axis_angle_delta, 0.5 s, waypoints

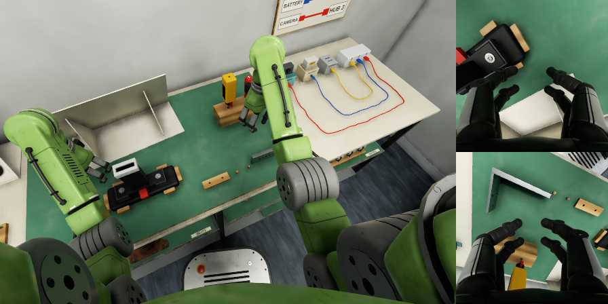R 536 -144 176, -1 1 -100, -65 76 1, 30, tips 19 -23 147, 18 23 146, -18 23 146, -18 -23 147. L 429 396 107, 0 0 -100, 23 97 0, 46, tips 18 31 147, 18 -31 147, -18 -31 147, -18 31 146. Base. Camera 100 -6 743, 50 -5 -86, -10 -99 0

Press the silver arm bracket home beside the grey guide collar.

right position: -2.3 -6.2 -4.5; rotation: 0.00 -0.01 1.00 39.1; gripper: 2.9; thumb: 0.0 0.0 0.0; index: 0.0 0.0 0.1; middle: 0.0 0.0 0.1; ring: 0.0 0.0 0.0
left position: 0.0 0.0 0.0; gripper: 4.6; thumb: 0.0 0.0 0.0; index: 0.0 -0.1 0.0; middle: 0.0 -0.1 0.0; ring: 0.0 0.1 0.0
base: 0.0 0.0 0.0
